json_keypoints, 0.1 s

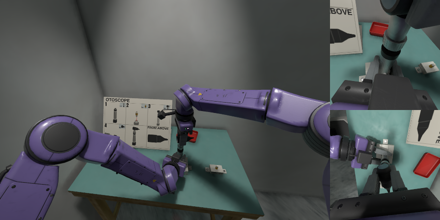R 535 -85 203, 1 0 -100, 99 13 1, 29. L 542 -87 78, 81 -38 -46, -42 -91 0, 30. Camera 139 -2 614, 84 -2 -54, -2 -100 0
{"right": {"points": [534.2, -85.0, 323.0, 511.2, -87.7, 202.8, 559.6, -81.6, 203.3]}, "left": {"points": [445.2, -41.4, 132.9, 531.2, -109.3, 78.2, 552.3, -64.3, 78.1]}}

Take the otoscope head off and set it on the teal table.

{"right": {"points": [534.4, -85.5, 334.9, 516.3, -87.1, 214.7, 554.8, -82.3, 215.1]}, "left": {"points": [445.7, -42.0, 132.8, 533.9, -105.5, 78.1, 550.9, -69.2, 78.1]}}
